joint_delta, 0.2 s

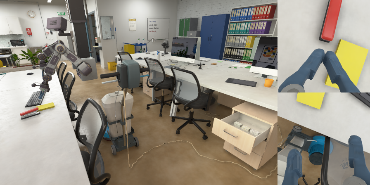R joints 147 -3 53 89 46 -58 149, 367 -6 1033, 1 4 -100, 63 -78 -3, 72. L joints 146 -15 3 118 1 0 -155, 445 186 898, 49 10 -87, 20 -98 0, 0. Torso joints 412. Base. Camera 293 1654 1407, -45 -81 -38, -87 50 -3

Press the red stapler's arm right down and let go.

R500500500500500500500500 L482497532494543538514500
